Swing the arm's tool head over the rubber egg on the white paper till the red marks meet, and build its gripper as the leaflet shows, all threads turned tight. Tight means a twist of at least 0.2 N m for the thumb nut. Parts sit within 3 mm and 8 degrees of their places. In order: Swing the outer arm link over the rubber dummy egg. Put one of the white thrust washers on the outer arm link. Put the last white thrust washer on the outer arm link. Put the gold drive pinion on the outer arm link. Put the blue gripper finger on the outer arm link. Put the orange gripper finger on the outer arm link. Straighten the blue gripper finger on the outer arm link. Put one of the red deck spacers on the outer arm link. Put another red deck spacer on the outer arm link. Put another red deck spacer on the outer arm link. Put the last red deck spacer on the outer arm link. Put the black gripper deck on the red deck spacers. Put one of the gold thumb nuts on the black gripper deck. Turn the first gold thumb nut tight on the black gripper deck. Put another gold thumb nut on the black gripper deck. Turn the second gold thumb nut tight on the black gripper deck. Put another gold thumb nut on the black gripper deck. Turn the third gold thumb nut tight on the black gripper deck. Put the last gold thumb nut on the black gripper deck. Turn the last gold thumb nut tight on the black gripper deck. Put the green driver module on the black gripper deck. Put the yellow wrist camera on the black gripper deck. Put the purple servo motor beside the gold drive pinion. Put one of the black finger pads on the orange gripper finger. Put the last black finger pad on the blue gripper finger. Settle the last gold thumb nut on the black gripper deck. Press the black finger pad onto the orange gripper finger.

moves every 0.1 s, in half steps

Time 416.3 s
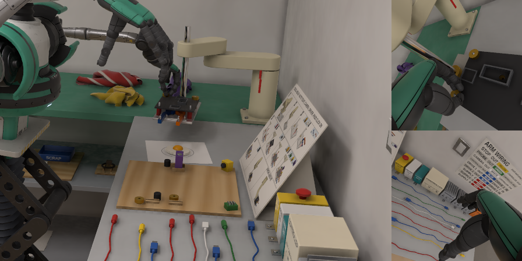C518 R480565540500600500600500493096t515488623i521606624m504606625r487607622l472604602e393571537 L490644798501600500429501430008t516463622i523445622m507435625r490457556l478458551e386597790

Lt506506502i501494502m499500500
Lt504506501i500495501m499500499
Lt501505500i500496500m500499499
Lt499507500i500493500m500495499r500501501l500501501
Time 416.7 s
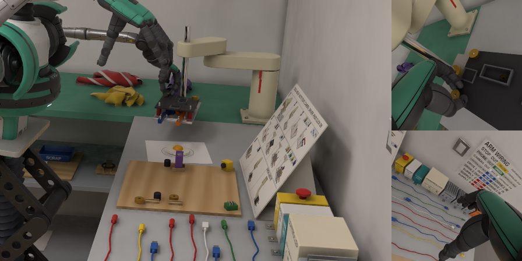C518 R480565540500600500600500493096t515488623i521606624m504606625r487607622l472604602e393571537 L490644798501600500429501430018t520469623i523438624m506433625r490457556l478458551e386597790

Lt497507501i500493501m500494500r500501502
Lt496506501i500493501r500501505l500502505
Lm500499501r500501504l500501504
Lt497502501r500501507l501502504
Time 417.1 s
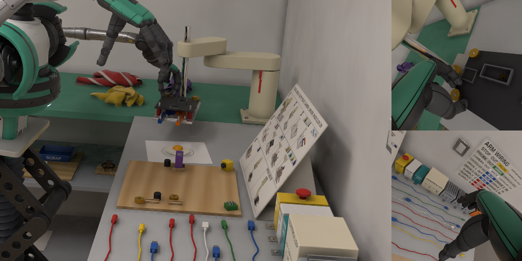C518 R480565540500600500600500493096t515488623i521606624m504606625r487607622l472604602e393571537 L490644798501600500429501430031t516476624i523431625m506428625r490459560l478460555e386597790

Li500498500l501502503
Lt499501500i500499501r500501505l501501503
Lr500500502
hold
L499500502l500499501
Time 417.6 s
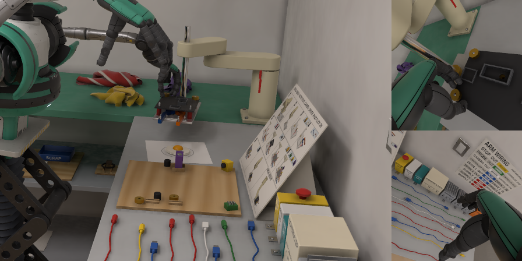C518 R480565540500600500600500493096t515488623i521606624m504606625r487607622l472604602e393571537 L490644798501600500429501430033t515477624i523430626m506429625r490460566l479462559e386597790

L498500506
L494500513
L493500515
L490500512
